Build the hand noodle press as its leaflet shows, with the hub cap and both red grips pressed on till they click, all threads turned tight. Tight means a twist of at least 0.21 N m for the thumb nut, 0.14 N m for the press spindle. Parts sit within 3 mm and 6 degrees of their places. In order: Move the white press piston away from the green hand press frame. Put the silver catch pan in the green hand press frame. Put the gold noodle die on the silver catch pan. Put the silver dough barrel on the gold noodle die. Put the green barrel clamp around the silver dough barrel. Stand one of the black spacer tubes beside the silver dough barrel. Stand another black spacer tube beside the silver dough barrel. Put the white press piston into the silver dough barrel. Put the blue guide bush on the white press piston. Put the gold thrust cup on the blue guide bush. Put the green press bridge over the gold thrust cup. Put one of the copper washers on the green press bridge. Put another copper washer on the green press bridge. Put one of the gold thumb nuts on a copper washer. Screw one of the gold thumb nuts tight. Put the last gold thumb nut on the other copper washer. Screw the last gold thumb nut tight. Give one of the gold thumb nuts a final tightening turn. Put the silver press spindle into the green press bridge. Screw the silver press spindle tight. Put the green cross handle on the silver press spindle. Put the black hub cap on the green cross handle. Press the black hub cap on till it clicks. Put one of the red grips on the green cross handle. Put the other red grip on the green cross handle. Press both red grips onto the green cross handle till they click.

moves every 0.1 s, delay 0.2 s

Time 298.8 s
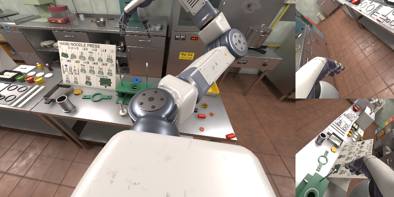C547 R488544382500600500401500516096t515488623i521606624m504606625r487607622l472604602e565545344 L360546263500600500599500485096t515512623i521394624m504394625r487393622l472396602e406531186 E419547

hold
B500500498
B501500493
B501500485
B502500477
B502500469
B503500461
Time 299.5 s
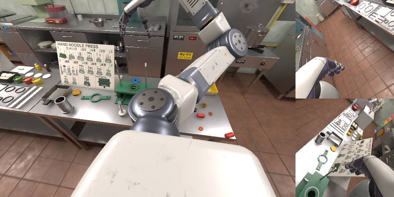C547 R488544382500600500401500516096t515488623i521606624m504606625r487607622l472604602e566545344 L360546263500600500599500485096t515512623i521394624m504394625r487393622l472396602e405531187 E419547

B503500454
B504501448
B505501442
B506501435
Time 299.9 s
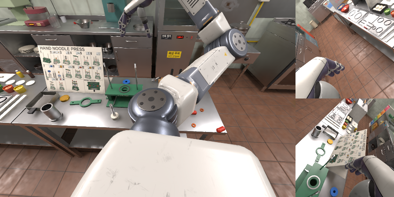C547 R488544382500600500401500516096t515488623i521606624m504606625r487607622l472604602e567545343 L360546263500600500599500485096t515512623i521394624m504394625r487393622l472396602e405531188 E419547

B506501430
B506501427
B507502423
B507503418
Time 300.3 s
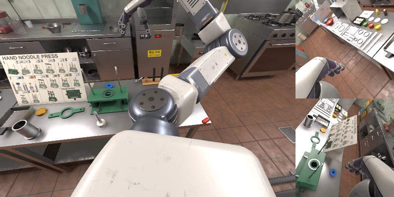C547 R488544382500600500401500516096t515488623i521606624m504606625r487607622l472604602e568545342 L360546263500600500599500485096t515512623i521394624m504394625r487393622l472396602e404531189 E419547

B508503415
B508504412
B507505412
B507505410
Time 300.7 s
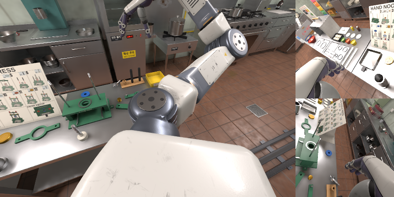C547 R488544382500600500401500516096t515488623i521606624m504606625r487607622l472604602e565545344 L360546263500600500599500485096t515512623i521394624m504394625r487393622l472396602e406531186 E419547

B507505410
B507505412
B506506414
B505506415
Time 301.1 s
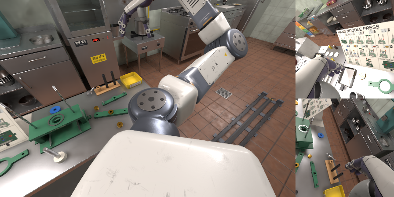C547 R488544382499600500401499516096t515488623i521606624m504606625r487607622l472604602e568545342 L360546263500600500599500485096t515512623i521394624m504394625r487393622l472396602e404531189 E419547

B505506417
B504506421
B503506425
B503505431
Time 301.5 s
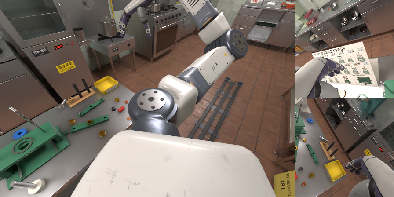C547 R488544382499600500401499516096t515488623i521606624m504606625r487607622l472604602e568545342 L360546263500600500599500485096t515512623i521394624m504394625r487393622l472396602e404531189 E419547

B503505435
B502505440
B501504446
B501503453
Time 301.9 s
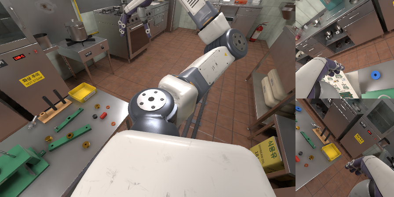C547 R488544382499600500401500516096t515488623i521606624m504606625r487607622l472604602e567545342 L360546263500600500599500485096t515512623i521394624m504394625r487393622l472396602e405531188 E419547

B501503461
B500503469
B500502476
B501501483
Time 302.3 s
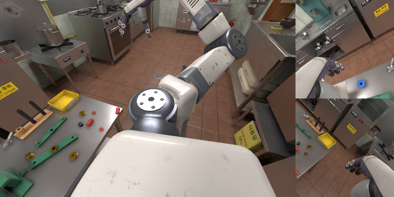C547 R488545382499600500401500516096t515488623i521606624m504606625r487607622l472604602e566545343 L360546263500600500599500485096t515512623i521394624m504394625r487393622l472396602e405531186 E419547

B500501491
hold
hold
hold
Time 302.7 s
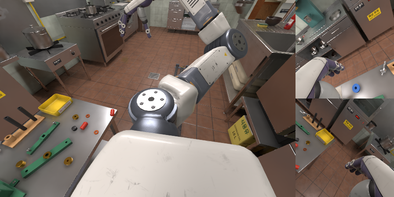C547 R488544382500600500401500516096t515488623i521606624m504606625r487607622l472604602e565545344 L360546263500600500599500485096t515512623i521394624m504394625r487393622l472396602e406531186 E419547

hold
hold
hold
hold
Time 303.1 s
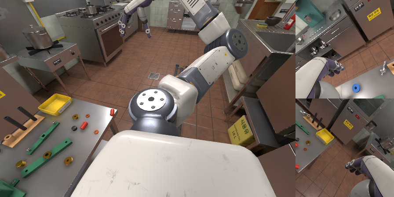C547 R488544382500600500401500516096t515488623i521606624m504606625r487607622l472604602e565545344 L360546263500600500599500485096t515512623i521394624m504394625r487393622l472396602e406531186 E419547

hold
hold
E507501
E526503
E555507
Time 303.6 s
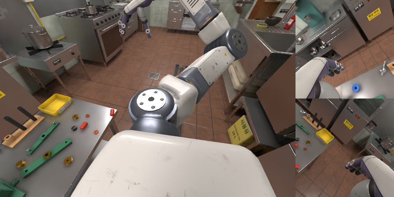C547 R488544382500600500401500516096t515488623i521606624m504606625r487607622l472604602e565545344 L360546264500600500599500484096t515512623i521394624m504394625r487393622l472396602e405531186 E419547

E588511
E618514
E642517
E659519
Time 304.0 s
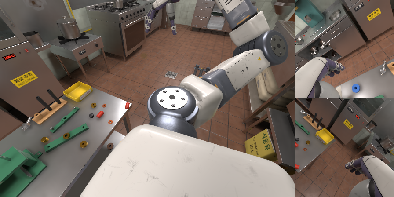C549 R533544379500600500410500544096t515488623i521606624m504606625r487607622l472604602e596544320 L376546303500600500590500456096t515512623i521394624m504394625r487393622l472396602e397531216 E436549

E668521
E668521
E658519
E641517
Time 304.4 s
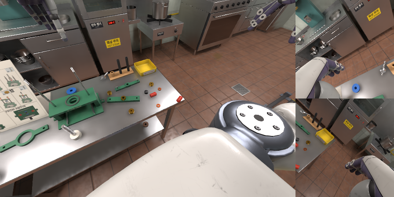C554 R619542327500600500457500590096t515488623i521606624m504606625r487607622l472604602e631542242 L449544365500600500543500410096t515512623i521394624m504394625r487393622l472396602e410529284 E474554

E615514
E583510
hold
hold
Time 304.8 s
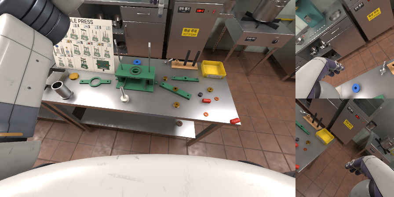C558 R651541255500600500508500600096t515488623i521606624m504606625r487607622l472604602e619541175 L524543373500600500492500400096t515512623i521394624m504394625r487393622l472396602e450528322 E504557

hold
hold
hold
hold
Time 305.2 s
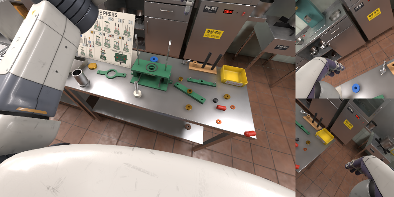C558 R653541243500600500516500599096t515488623i521606624m504606625r487607622l472604602e614541166 L535543371500600500484500401096t515512623i521394624m504394625r487393622l472396602e457528326 E509558

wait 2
R500497500e500497500 L500497500e500497500
R500491500e500491500 L500491500e500491500
R500484500e500484500 L500484500e500484500
R500478500e500478500 L500478500e500478500
R500473500e501474501 L500473500e501474499
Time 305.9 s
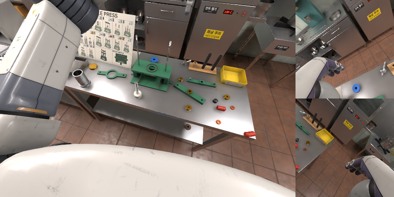C558 R653540243500600500516500599096t515488623i521606624m504606625r487607622l472604602e614541166 L535542371500600500484500401096t515512623i521394624m504394625r487393622l472396602e457527326 E509558

R500471500e501474502 L500471500e501473499
R500472500e501474502 L500472500e501474499
R500476500e500476500 L500476500e500477500
R500477500e500477500 L500477500e500477500
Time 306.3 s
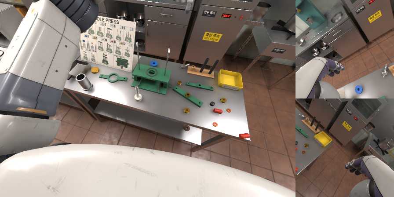C558 R653539243500600500516500599096t515488623i521606624m504606625r487607622l472604602e614540166 L535541371500600500484500401096t515512623i521394624m504394625r487393622l472396602e457527326 E509558

R500477500e500477500 L500477500e500477500
R500477500e500477500 L500477500e500477500
R500477500e500477500 L500477500e500477500
R500478500e500478499 L500478500e500478500
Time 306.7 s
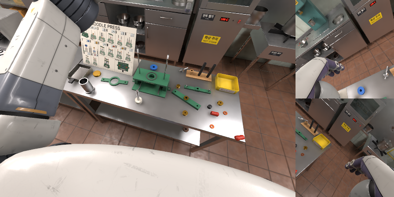C558 R653539243500600500516500599096t515488623i521606624m504606625r487607622l472604602e614540166 L535541371500600500484500401096t515512623i521394624m504394625r487393622l472396602e457526326 E509558

R500478500e500478500 L500478500e500478500
R500479500e500479499 L500479500e500479500
R500479500e500478500 L500479500e500478500
R500479500e500479499 L500479500e500479500
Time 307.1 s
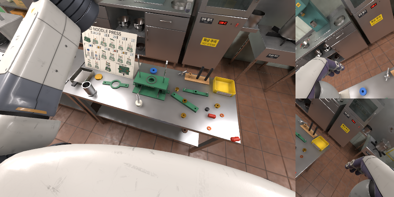C558 R653539243500600500516500599096t515488623i521606624m504606625r487607622l472604602e614540166 L535541371500600500484500401096t515512623i521394624m504394625r487393622l472396602e457527326 E509558

R500478500e500478500 L500478500e500478500
R500477500e500478500 L500477500e500478500
R500477500e500477500 L500477500e500477500
R500480500e499478499 L500479500e499478501
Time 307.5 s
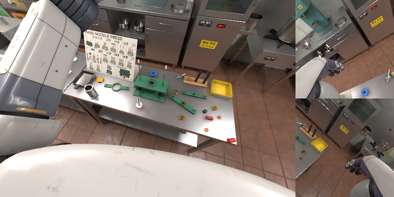C558 R653539243500600500516500599096t515488623i521606624m504606625r487607622l472604602e614540166 L535541371500600500484500401096t515512623i521394624m504394625r487393622l472396602e457527326 E509558

R500484500e498480497 L500484500e498480502
R500489500e498486498 L500490500e497486501
Le500495501
R500499500
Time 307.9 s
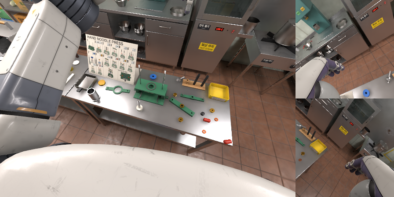C558 R653541243500600500516500599096t515488623i521606624m504606625r487607622l472604602e614541166 L535543371500600500484500401096t515512623i521394624m504394625r487393622l472396602e457528326 E509558

hold
hold
hold
hold
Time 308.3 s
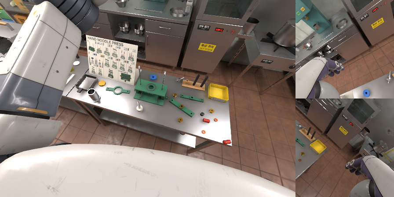C558 R653541243500600500516500599096t515488623i521606624m504606625r487607622l472604602e614541166 L535543371500600500484500401096t515512623i521394624m504394625r487393622l472396602e457528326 E509558

L498501500499501500500
L495505502497502500500
L488512505494504499500
L479519507490507498500
L470527509487511497500
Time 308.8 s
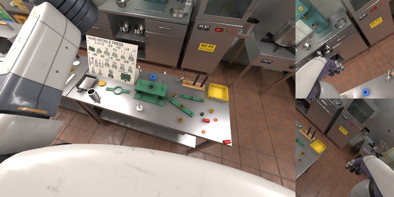C558 R653541243500600500516500599096t515488623i521606624m504606625r487607622l472604602e614541166 L533545371500600496481497402096t515512623i521394624m504394625r487393622l472396602e455530327 E509558

L462533509485514495500
L453539509483517493500
L446542508483518491500
L438544506484520488500
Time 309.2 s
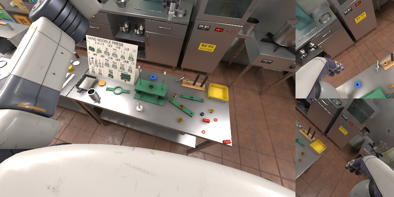C558 R653541243500600500516500599096t515488623i521606624m504606625r487607622l472604602e614541166 L520556374503597478465480409096t515512623i521394624m504394625r487393622l472396602e442541330 E509558

L432545503486520485500
L426545499489519483500
L421543496493517481500
L419539491498516480500
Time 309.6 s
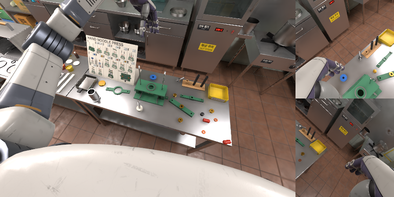C558 R653541243500600500516500599096t515488623i521606624m504606625r487607622l472604602e614541166 L496573374512590458439473426096t515512623i521394624m504394625r487393622l472396602e420559326 E509558

L417534487502514481500e436534458
L418529483505512482500e439525453
L421522481508509484500e444516451
L426516479510507486500e451510451
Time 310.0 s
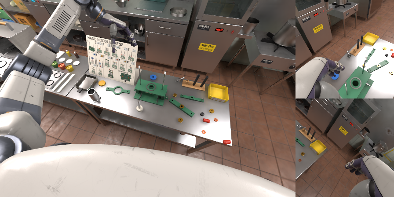C558 R653541243500600500516500599096t515488623i521606624m504606625r487607622l472604602e614541166 L465586370526586455421492439096t515512623i521394624m504394625r487393622l472396602e396573312 E509558

L433509478512506489500e457503452
L442504479513505492500e464497456
L451500481513504494500e470493461
L460497483512504496500e476489468
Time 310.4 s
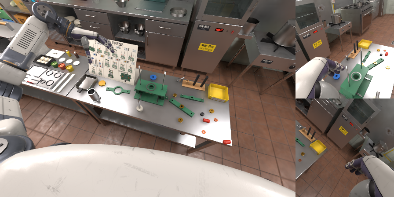C558 R653541243500600500516500599096t515488623i521606624m504606625r487607622l472604602e614541166 L442591364536586464417511445096t515512623i521394624m504394625r487393622l472396602e382576298 E509558

L468496486510503497500
L477495489507503499500
L485496493505502499500
L492498497
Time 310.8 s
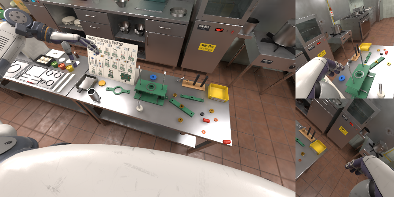C558 R653541243500600500516500599096t515488623i521606624m504606625r487607622l472604602e614541166 L426589358539589477416525452096t515512623i521394624m504394625r487393622l472396602e371571283 E509558

L497500499501500500500
hold
hold
hold
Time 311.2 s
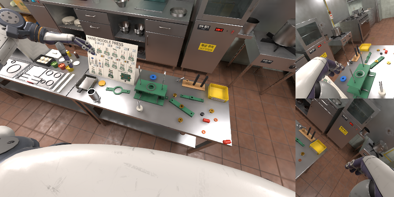C558 R653541243500600500516500599096t515488623i521606624m504606625r487607622l472604602e614541166 L424589357539590479415526454096t515512623i521394624m504394625r487393622l472396602e370570281 E509558

R500500501
R499500505500499500500
R499501514500497500500
R498503525499494499500
R496505537499491499500
R493508548499488500500
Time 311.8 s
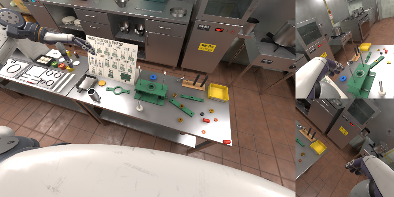C558 R652541246500600500514500599096t515488623i521606624m504606625r487607622l472604602e616540168 L424589357539590479415526454096t515512623i521394624m504394625r487393622l472396602e370570281 E509558

R489512558499485501500e527496535
R484517566499483501500e529498541
R477522571500482502500e529501546
R470526575501481503500e529506552
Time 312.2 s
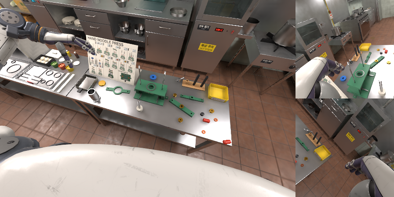C558 R649544264500600498497502600096t515488623i521606624m504606625r487607622l472604602e626539181 L424589357539590479415526454096t515512623i521394624m504394625r487393622l472396602e370570281 E509558

R462532576501480505500e527509557 L500500500
R454537574501479507500e524516560
R447541570501479509500e520522561
R442543564502480511500e515528560
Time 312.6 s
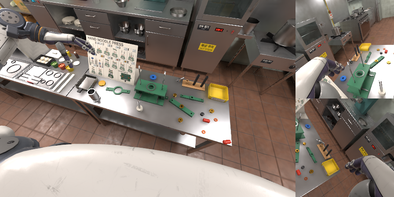C558 R638554292496600498473501596096t515488623i521606624m504606625r487607622l472604602e637542202 L424589357539590479415526454096t515512623i521394624m504394625r487393622l472396602e370570281 E509558

R438543557502482512500e509531557
R435541548502483513500e503535553
R436537540502485514500e500535547
R438534532502487514500e496536541
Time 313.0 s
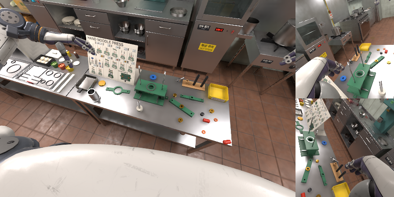C558 R615570316483598497449494586096t515488623i521606624m504606625r487607622l472604602e641554224 L424589357539590479415526454096t515512623i521394624m504394625r487393622l472396602e370570281 E509558

R442531526502489513500e493536536
R449525519501491512500e491533531
R457521514501493511500e491528524
R465516510501494509500e492523517
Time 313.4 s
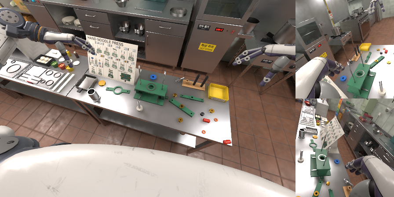C558 R592583328467594494437482576096t515488623i521606624m504606625r487607622l472604602e639568239 L424589357539590479415526454096t515512623i521394624m504394625r487393622l472396602e370570281 E509558

R475511506501496506500e494516511
R485505503500498504500e496510507
R494502501
R498500500500500501500
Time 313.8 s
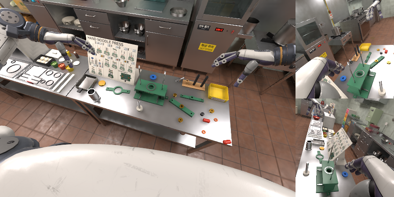C558 R579588332457590492434475571096t515488623i521606624m504606625r487607622l472604602e637574244 L424589357539590479415526454096t515512623i521394624m504394625r487393622l472396602e370570281 E509558

R500500500
hold
hold
hold
Ri501500500r500492501l500499501
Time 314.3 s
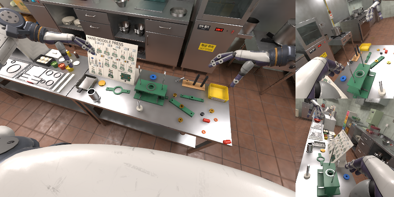C558 R578589332456590492434474571096t515488623i521606624m504606625r487607622l472604602e637575245 L424589357539590479415526454096t515512623i521394624m504394625r487393622l472396602e370570281 E509558

Ri502500500m501500500r500462496l502480507
Ri502500500m502500500r502437471l505448498
Rm502500500r502447450l507438471
Rr502475452l505459452
Rr501496473l502488462
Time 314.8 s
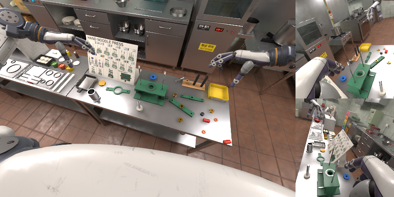C558 R578589332456590492435474571096t515488623i523606624m506606625r489544594l477551599e637575245 L424589357539590479415526454096t515512623i521394624m504394625r487393622l472396602e370570281 E509558

Rl500500485
Rl501500498
R497501500t500501500i501499500m500499500r500500499l501500498
R492504501500499499500
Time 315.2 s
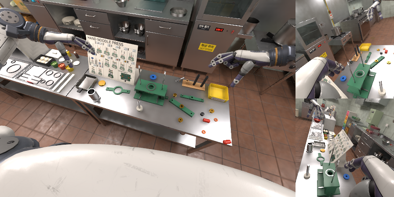C558 R578589332456590492435474571096t515488623i523606624m506606625r490540567l479538562e637575245 L424589357539590479415526454096t515512623i521394624m504394625r487393622l472396602e370570281 E509558

R483509501501499498500t500503501i500496501m500498500l500501498
R473514502501498496500i500498501m500497500
R466517503501498495500t500505501i500496501m500495500l500500499
R463518503502498495500t500506502i500496501m500499501
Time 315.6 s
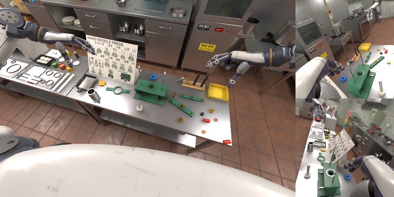C558 R573592332458591492433475570096t515490624i524603625m506604625r490540566l479539560e635576247 L424589357539590479415526454096t515512623i521394624m504394625r487393622l472396602e370570281 E509558

R463519503502498495500t500514503i500492502m500495501r500500498l500500498
R463519503502498495500t500505501i500499500m500497500r500500499l500500499
R463519503502498495500t500512502i500495501m500492500r500500498l500500498
R464518503502498495500t500496498i500500498m500497499r500500501l500500501
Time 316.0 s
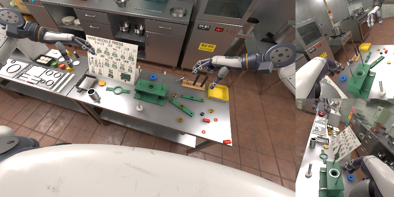C558 R559599334465593493429479568082t515501626i524596627m506599626r490540565l479539559e632581253 L424589357539590479415526454096t515512623i521394624m504394625r487393622l472396602e370570281 E509558

R463518503502497495500t500496498i500499499m500496500
R463518503501497495500i500500499m500497500
R463519503501498495500t500500499i500496500m500495500
R463519503502498495500t500504500m500496500
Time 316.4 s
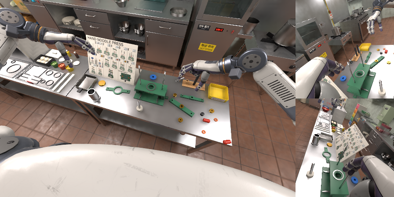C558 R545606335472596494426482565081t515499625i524595626m506594626r490540566l478539559e627586262 L424589357539590479415526454096t515512623i521394624m504394625r487393622l472396602e370570281 E509558

R463519503502498495500t500505500i500496500m500495500
R463519503502498495500t500505500i500496500m500496500e480509522
R464519503502498495500t500504500i500496500m500495500
R463518503502498495500t500504500i500496500m500496500
